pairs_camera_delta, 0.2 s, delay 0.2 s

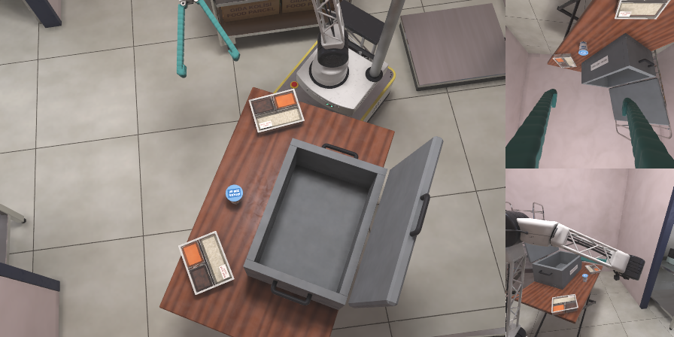R -168 -393 1954, 28 96 -4, 95 -28 -9, 190. Camera 2920, -5 -34 -94

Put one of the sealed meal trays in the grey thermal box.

position x=-3 y=+15 z=+12 rotation rx=+0.2 ry=-2.2 rz=+1.3
